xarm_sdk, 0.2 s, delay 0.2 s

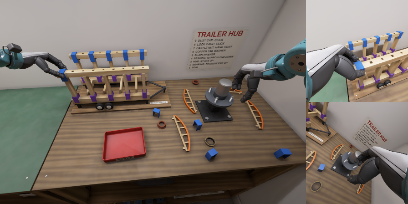R 501 -282 241, 0 0 -100, 100 0 0, 50, tips 15 14 124, 21 79 126, 4 79 125. L 603 412 232, 12 -57 -81, -98 -19 -2, 24, tips 17 -25 124, 21 -64 126, 4 -65 125. Base. Head 3 46. Camera 130 3 560, 70 4 -72, 5 -100 0
right.set_servo_cartesian([501.4, -281.8, 241.3, 179.9, 0.2, 89.7])
right.set_gripper_position(441)
right.move_thumb(15.3, 14.4, 124.3)
right.move_index(21.2, 79.2, 125.6)
right.move_middle(4.5, 79.3, 124.9)
left.set_servo_cartesian([602.7, 412.2, 232.0, -178.9, -35.5, -79.8])
left.set_gripper_position(215)
left.move_thumb(16.5, -25.0, 124.2)
left.move_index(20.9, -64.0, 125.5)
left.move_middle(3.6, -64.5, 124.8)
base.move(0.0, 0.0, 0.0)
head.move(2.9, 45.8)

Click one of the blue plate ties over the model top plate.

right.set_servo_cartesian([502.1, -281.3, 240.9, 179.9, 0.2, 89.7])
right.move_thumb(15.0, 13.7, 124.3)
right.move_middle(4.5, 79.2, 124.9)
left.set_servo_cartesian([602.6, 412.4, 214.9, -179.6, -35.2, -79.4])
left.set_gripper_position(81)
left.move_thumb(21.8, -76.0, 96.3)
left.move_index(19.5, -28.0, 106.5)
left.move_middle(4.5, -47.5, 117.2)
base.move(0.1, -0.2, 0.0)
